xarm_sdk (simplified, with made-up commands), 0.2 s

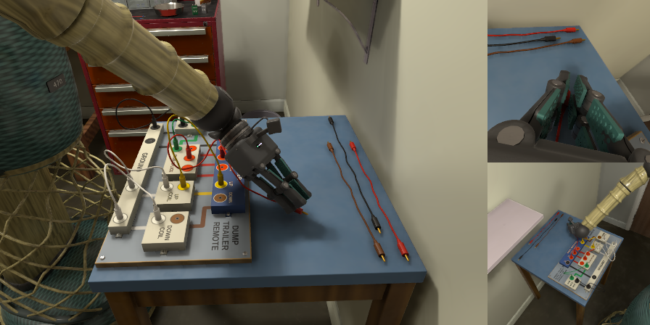R 809 -179 49, 74 -27 -62, -33 -94 1, 10. Camera 850 -690 493, -21 79 -58, 97 23 -3
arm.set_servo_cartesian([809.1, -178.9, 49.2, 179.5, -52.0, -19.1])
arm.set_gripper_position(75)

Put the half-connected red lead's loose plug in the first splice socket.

arm.set_servo_cartesian([786.6, -166.2, 90.9, 179.7, -44.9, -13.7])
arm.set_gripper_position(0)
